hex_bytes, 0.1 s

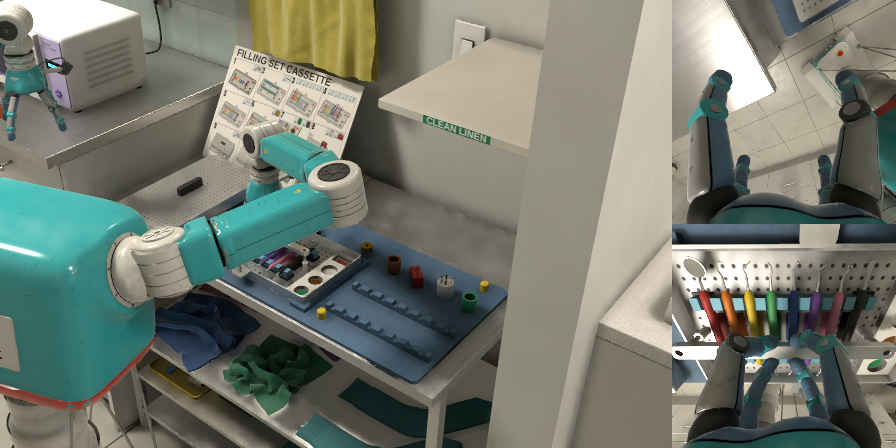R -151 972 1467, -3 100 -4, 10 -3 -99, 22, tips 0 -18 122, 18 0 123, 0 18 123, -18 0 122. L -650 779 1601, 0 100 0, 94 0 -35, 126, tips 0 73 123, 73 0 123, 0 -73 123, -73 0 123. Base. Camera 1789, 0 55 84, 100 0 0

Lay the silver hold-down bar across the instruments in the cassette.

8037FC814800800800F1D800800800800800800800800800800800800800800800800800800000800800800800800800800800800800800800800800800
